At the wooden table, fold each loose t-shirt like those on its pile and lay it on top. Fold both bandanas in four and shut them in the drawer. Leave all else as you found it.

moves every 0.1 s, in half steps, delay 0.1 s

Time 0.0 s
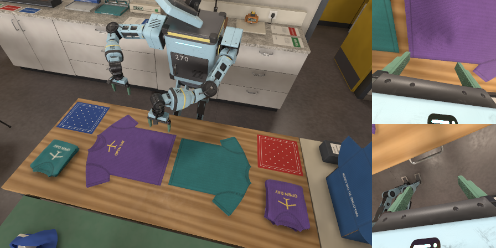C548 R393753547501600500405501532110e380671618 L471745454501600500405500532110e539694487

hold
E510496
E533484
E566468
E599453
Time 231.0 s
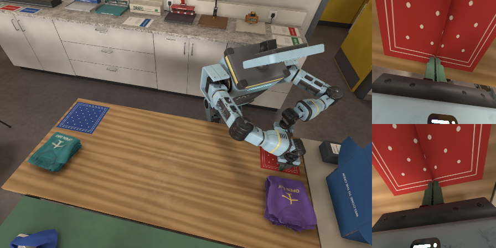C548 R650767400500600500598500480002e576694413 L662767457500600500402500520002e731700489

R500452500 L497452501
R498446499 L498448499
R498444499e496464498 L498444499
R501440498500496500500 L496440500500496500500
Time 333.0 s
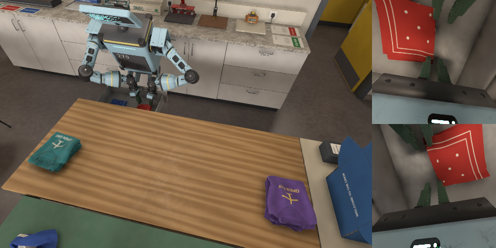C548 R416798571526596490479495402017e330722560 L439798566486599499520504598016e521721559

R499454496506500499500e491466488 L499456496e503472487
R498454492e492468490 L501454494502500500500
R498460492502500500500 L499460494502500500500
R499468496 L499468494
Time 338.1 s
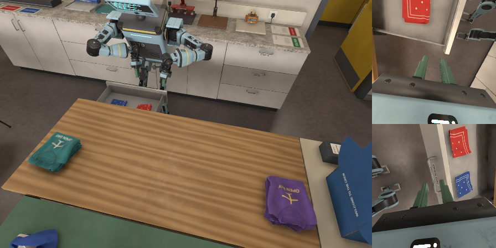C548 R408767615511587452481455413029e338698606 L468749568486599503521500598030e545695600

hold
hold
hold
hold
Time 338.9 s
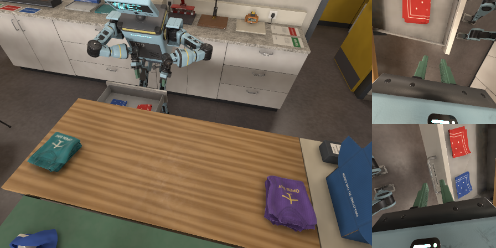C548 R408770615509585449482451415029e339700606 L468749568486599503521500598030e545695600

R500524498486502503500
R500526498486500503500
R497528497487500505500
R497530495487500505500
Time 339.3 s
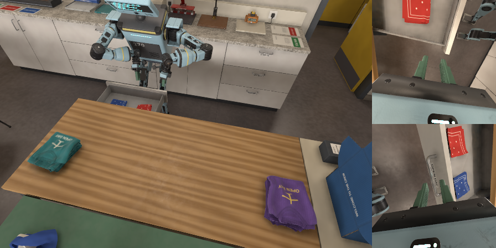C548 R408776614507580440483442420029e344706606 L468749568486599503521500598030e545695600

R500532492487500505500
R499532488487502505500e525524501
R501532484e516514501
R500530480494500501500e506508501
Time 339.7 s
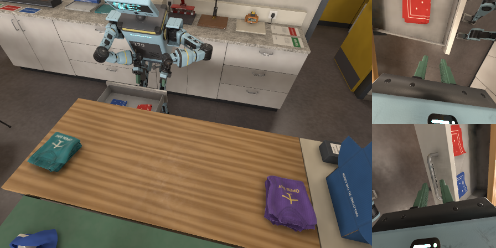C548 R408783611504575434484435426029e349711606 L468749568486599503521500598030e545695600

R499526478
R502524479
R500520482
R501516485
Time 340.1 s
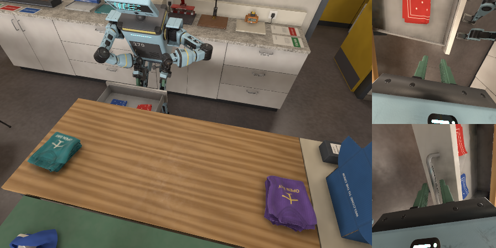C548 R408788607504574432485433427029e349712606 L468749568486599503521500598030e545695600

R500508492498500500500
R500502498
R500500500500500500500
hold
R500500500500500500472
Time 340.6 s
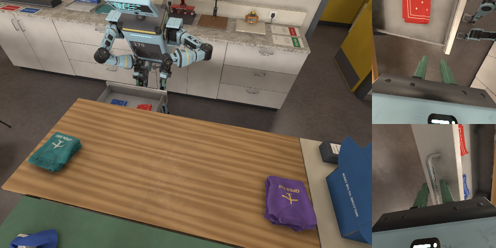C548 R408789606504573432485433427029e349713607 L468749568486599503521500598030e545695600

hold
hold
hold
R500502502
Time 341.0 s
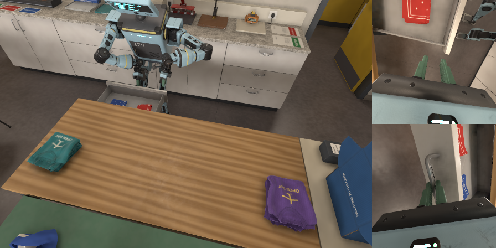C548 R408789606503573432485433428010e349713606 L468749568486599503521500598030e545695600

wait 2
R498502492
R496502480
R494502471
R492502465e478494503
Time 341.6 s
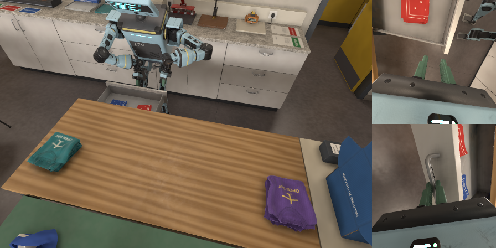C548 R408789603504573432485433427010e347711606 L468749568486599503521500598030e545695600

R492500463e469504509
R491500459e471498506
R491500457
R490500455
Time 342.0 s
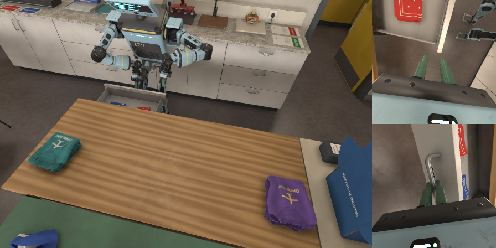C548 R406789595504574432486433427010e342710607 L468749568486599503521500598030e545695600

R489500451
R489500449
R489500447
R489500447e483498506
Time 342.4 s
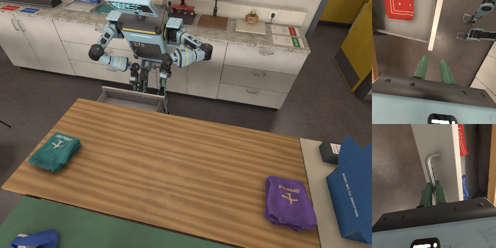C548 R404789585504574432485434427010e338707608 L468749568486599503521500598030e545695600

R488500445e477506509
R488500443e481504508
R488500443e490494502
R488500443
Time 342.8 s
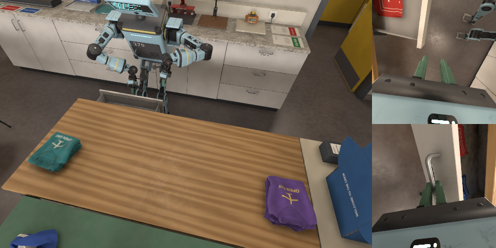C548 R401789574504574432485434427010e335707609 L468749568486599503521500598030e545695600

R488500445
R488500445
R488500445
R488500445
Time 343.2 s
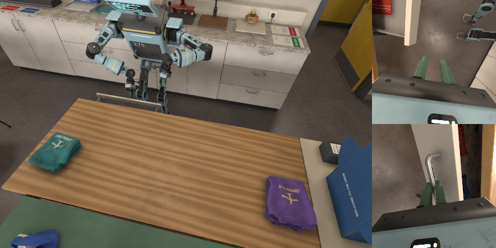C548 R399789562504574432485434427010e334705609 L468749568486599503521500598030e545695600

R489500447e507490496
R489498449
R489498451
R490498453498502500500
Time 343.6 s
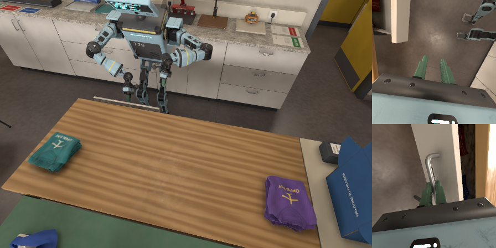C548 R397789551504574432485434427010e335703608 L468749568486599503521500598030e545695600

R490498455
R491498457
R492498461
R492498465
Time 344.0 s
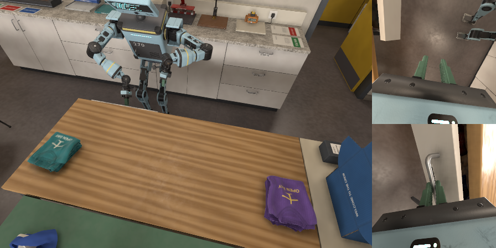C548 R395790542504574432485434427010e337703607 L468749568486599503521500598030e545695600

R493498467e513496495
R493498469
R494498471
R494498475
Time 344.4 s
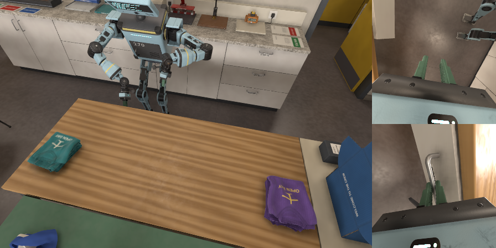C548 R393790535504574432485433427010e340703606 L468749568486599503521500598030e545695600

R496498480
R498498490
R500498498500502500500
R500498498
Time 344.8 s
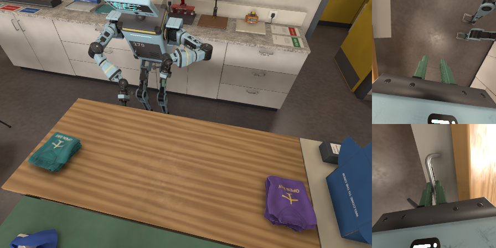C548 R393790532504573432485433427010e341703606 L468749568486599503521500598030e545695600

hold
hold
R499498494
R498498492
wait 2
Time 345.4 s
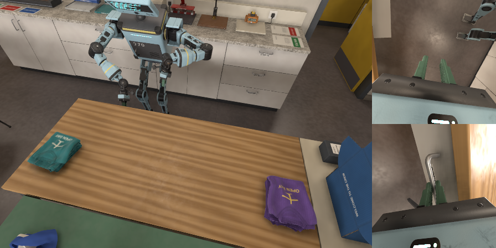C548 R393790532504574432485433427010e341703606 L468749568486599503521500598030e545695600

R499498494500502500517
R500498498
R501502504500500500500
hold
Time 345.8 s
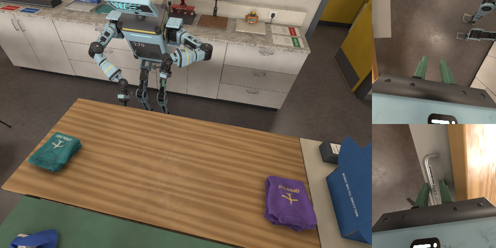C548 R393789532503573432485433427027e341703606 L468749568486599503521500598030e545695600

R500502502
R501500504
R499488513
R497476523
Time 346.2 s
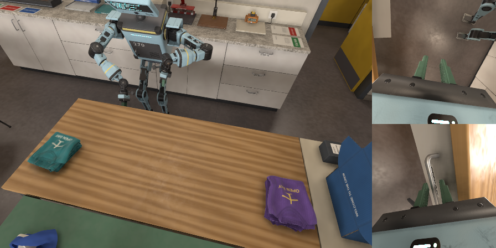C548 R393789533503573432485433427027e340702606 L468749568486599503521500598030e545695600

R499468531
R497464535e476466503
R490462539504500499500
R479462543508500498500
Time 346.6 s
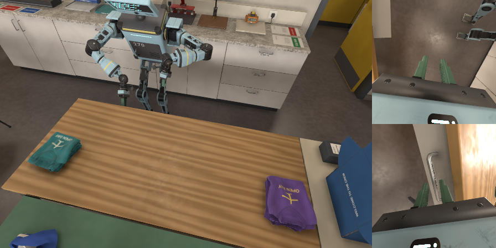C548 R392782540504574432485433427027e334695607 L468749568486599503521500598030e545695600

R469464548510500498500
R462470551514500497500
R457470554516500497500e451448527
R453468555518500496500e451450531
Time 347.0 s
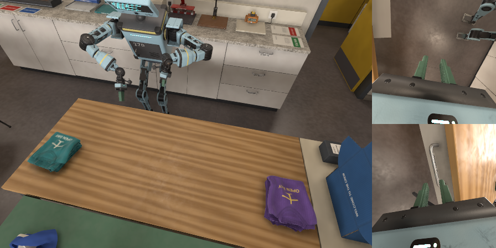C548 R385774551505579439484440422027e323686612 L468749568486599503521500598030e545695600

R451466558518500496500e441458541
R451468558518500496500e435476549
R453466555518500496500e441476550
R453470557518500498500
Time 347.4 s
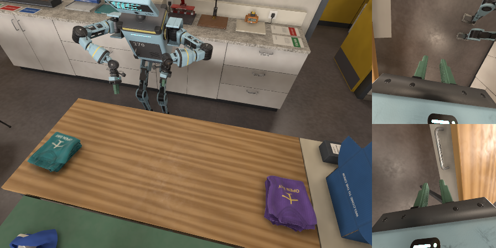C548 R374766564508586449482451415027e309679623 L468749568486599503521500598030e545695600

R455466555518500498500
R456468552518500496500e447488559
R458470550516500497500e451500558
R459474548514500497500e462488553
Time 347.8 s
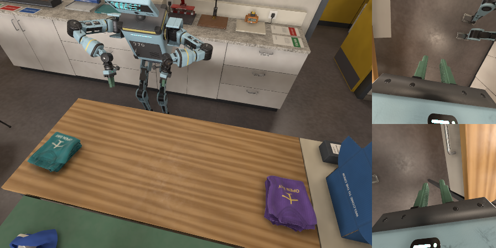C548 R364759576510591460481463409027e298675635 L468749568486599503521500598030e545695600

R466474540512500497500e471480547
R469478537512500499500
R472478533510500498500
R477484527510500498500
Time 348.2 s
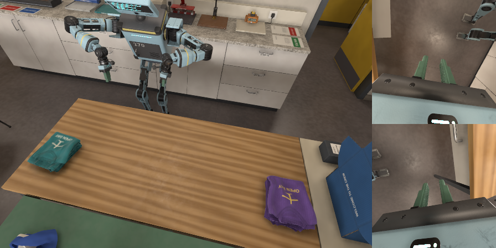C548 R357753584511594468480471406027e292672645 L468749568486599503521500598030e545695600

R487492517
hold
hold
hold
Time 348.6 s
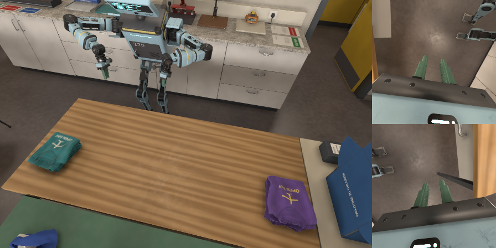C548 R355752588512595471480474405027e291671647 L468749568486599503521500598030e545695600

hold
hold
R498500498
hold
hold
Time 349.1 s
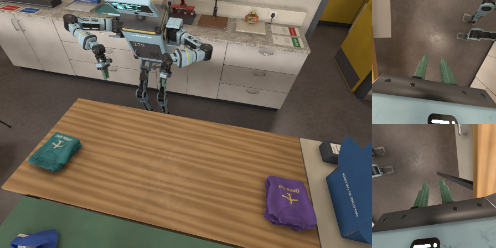C548 R354752587512595471480474405027e291672647 L468749568486599503521500598030e545695600

hold
hold
hold
hold
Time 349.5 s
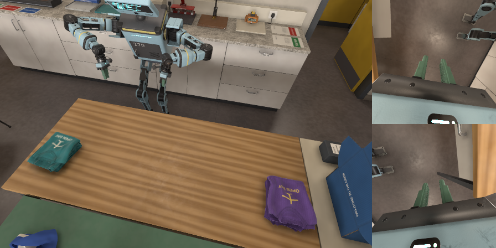C548 R354752587512595471480474405027e291672647 L468749568486599503521500598030e545695600

hold
hold
hold
hold
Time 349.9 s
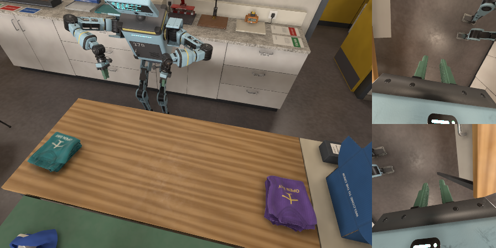C548 R354752587512595471480474405027e291672647 L468749568486599503521500598030e545695600

done
